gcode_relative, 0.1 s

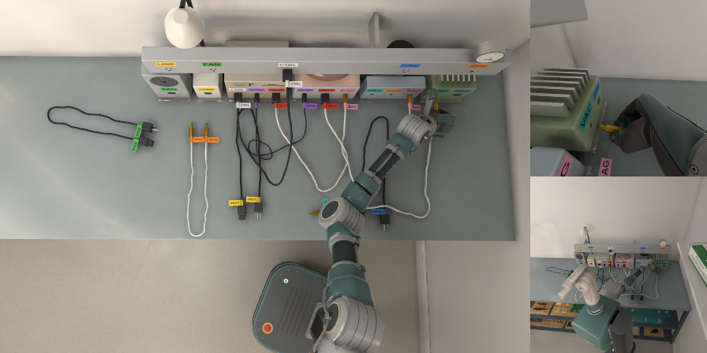R -62 -835 880, 9 -58 -81, -99 -15 0, 3, tips 16 34 124, 16 59 125, 7 44 64, -10 41 57, -22 41 52. Base. Camera 304 -279 2125, 5 -13 -99, -93 -38 0

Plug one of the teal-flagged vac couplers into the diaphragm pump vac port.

G91 G1 X-0.1 Y0.2 Z2.0 A0.2 B-1.1 C1.3 S0.0
M100 (middle) 0.0 1.0 -1.3
